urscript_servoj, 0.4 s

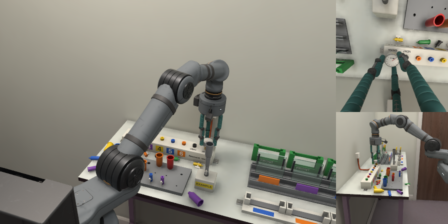R joints 27 -7 49 56 -26 90 -95, 644 -232 917, 0 1 -100, -74 67 1, 44. Torso joints 700. Base. Camera -390 -394 1641, 82 27 -50, 32 -95 2
servoj([0.4770, -0.1272, 0.8569, 0.9741, -0.4548, 1.5679, -1.6499])
rq_move(168)
set_torso([0.700])
set_base([0.000, 0.000, 0.0000])

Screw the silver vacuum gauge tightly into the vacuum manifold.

servoj([0.4675, -0.1148, 0.8570, 0.9867, -0.4483, 1.5509, -1.5506])
rq_move(190)
